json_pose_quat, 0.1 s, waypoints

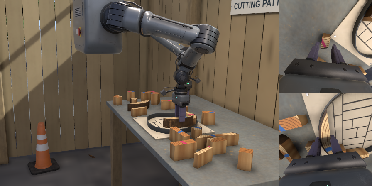R 373 -165 84, 1 -1 -100, 3 100 -1, 35. L 571 147 86, 0 0 -100, -92 -40 0, 41. Base. Camera -337 -1415 520, 36 91 -21, 93 -36 1
{"right": {"position": [0.373, -0.165, 0.084], "rotation": [0.003, 0.016, 1.000, -0.004], "gripper": 0.035}, "left": {"position": [0.571, 0.147, 0.086], "rotation": [0.000, -0.837, 0.548, 0.002], "gripper": 0.041}, "base": [0.000, 0.000, 0.000]}

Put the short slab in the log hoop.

{"right": {"position": [0.373, -0.165, 0.068], "rotation": [0.002, 0.016, 1.000, 0.000], "gripper": 0.027}, "left": {"position": [0.571, 0.147, 0.084], "rotation": [-0.001, -0.841, 0.541, 0.000], "gripper": 0.050}}
